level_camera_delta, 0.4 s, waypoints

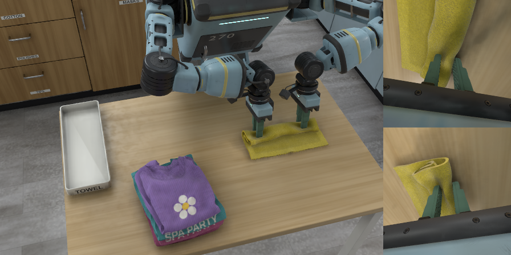R 225 1027 895, 7 97 -23, -23 24 94, 21. L 378 1026 936, 5 97 -24, -22 24 94, 23. Base. Camera 1828, 1 75 66, 100 -1 0

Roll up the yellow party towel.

R501498493513500503489 L502499493514500503488 B500500500
